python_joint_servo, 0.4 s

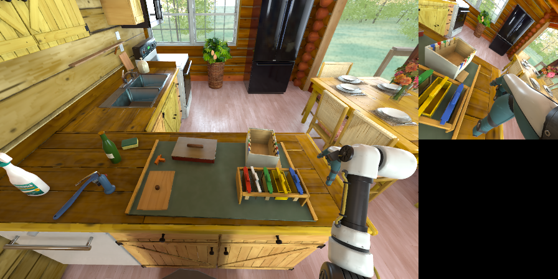R joints 34 9 99 18 -89 -3, 591 -249 1034, 10 8 -99, 98 15 11, 72, tips 15 -12 123, 16 105 124, 6 43 74, -10 40 67, -21 39 59. Torso joints 406. Base. Head 19 40. Camera 77 25 1518, 72 25 -65, 33 -94 -1
arm.servo_j([0.590, 0.159, 1.726, 0.311, -1.552, -0.056])
arm.gripper.move(0.072)
arm.move_thumb(0.015, -0.012, 0.123)
arm.move_index(0.016, 0.105, 0.124)
arm.move_middle(0.006, 0.043, 0.074)
arm.move_ring(-0.010, 0.040, 0.067)
arm.move_little(-0.021, 0.039, 0.059)
torso.move(0.406)
base.move(0.000, 0.000, 0.000)
head.move(0.336, 0.699)

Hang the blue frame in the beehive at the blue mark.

arm.servo_j([0.608, 0.062, 1.672, 0.234, -1.618, -0.185])
arm.move_index(0.016, 0.106, 0.124)
arm.move_ring(-0.010, 0.040, 0.066)
